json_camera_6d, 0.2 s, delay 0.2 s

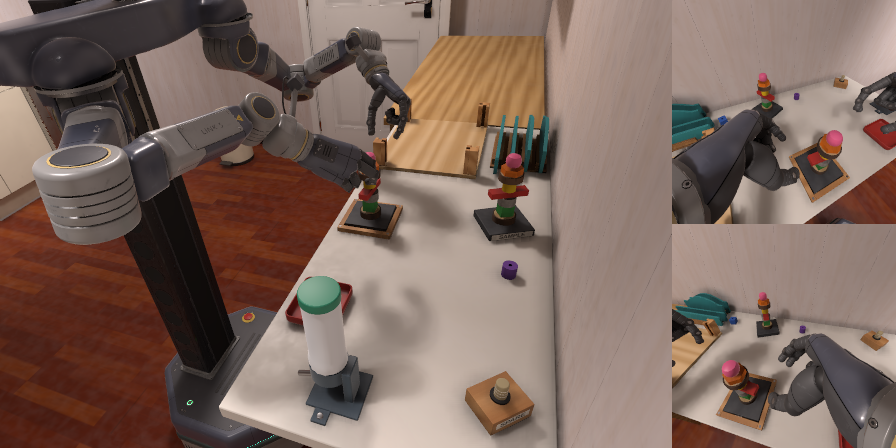R 35 -99 860, 30 32 90, 91 18 -37, 50, tips 15 14 124, 24 79 125, 6 80 125, -10 40 66, -21 40 59. L 113 -215 1009, -22 97 7, -87 -23 43, 29, tips 15 -16 125, 15 -78 125, 6 -43 74, -10 -40 66, -22 -39 59. Base. Camera 609, -8 -81 -59
{"right": {"position": [0.035, -0.099, 0.860], "rotation": [0.279, -0.930, 0.238, 0.911, 0.178, -0.373], "gripper": 0.050, "thumb": [0.015, 0.014, 0.124], "index": [0.024, 0.079, 0.125], "middle": [0.006, 0.080, 0.125], "ring": [-0.010, 0.040, 0.066], "little": [-0.021, 0.040, 0.059]}, "left": {"position": [0.113, -0.215, 1.009], "rotation": [-0.437, -0.032, -0.899, -0.872, -0.228, 0.433], "gripper": 0.029, "thumb": [0.015, -0.016, 0.125], "index": [0.015, -0.078, 0.125], "middle": [0.006, -0.043, 0.074], "ring": [-0.010, -0.040, 0.066], "little": [-0.022, -0.039, 0.059]}, "base": [0.000, 0.000, 0.000]}

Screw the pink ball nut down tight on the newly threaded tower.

{"done": true}
